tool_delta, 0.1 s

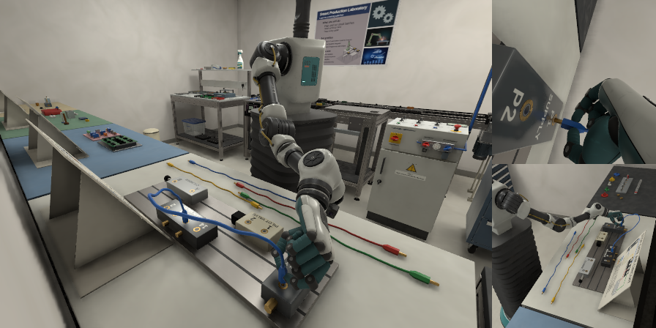R 57 313 276, -75 57 -34, 40 -1 -91, 2, tips 16 35 107, 18 57 109, 7 46 62, -11 43 56, -22 42 51. Base. Camera 385, 0 38 92, 100 0 0

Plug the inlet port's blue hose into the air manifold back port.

R509499501498494503498t506526481i507475478m500499501r500500500l500500500 B500500500
